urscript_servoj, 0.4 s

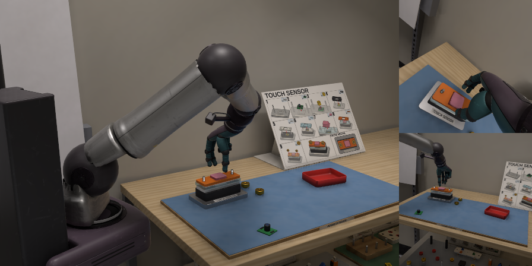R joints 54 52 68 96 -15 48 -68, 531 34 121, 0 0 -100, 26 96 0, 48, tips 14 15 126, 23 80 128, 6 76 127, -10 38 74, -21 37 63. Torso joints 688. Base. Camera -470 -787 571, 72 64 -26, 66 -75 -1
servoj([0.9465, 0.9156, 1.1799, 1.6763, -0.2650, 0.8409, -1.1910])
rq_move(127)
set_thumb([0.014, 0.015, 0.126])
set_index([0.023, 0.080, 0.128])
set_middle([0.006, 0.076, 0.127])
set_ring([-0.010, 0.038, 0.074])
set_little([-0.021, 0.037, 0.063])
set_torso([0.688])
set_base([0.000, 0.000, 0.0000])

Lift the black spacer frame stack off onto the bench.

rq_move(0)
set_thumb([0.015, -0.012, 0.123])
set_index([0.021, 0.106, 0.124])
set_middle([0.004, 0.106, 0.125])
set_ring([-0.012, 0.100, 0.123])
set_little([-0.028, 0.099, 0.105])
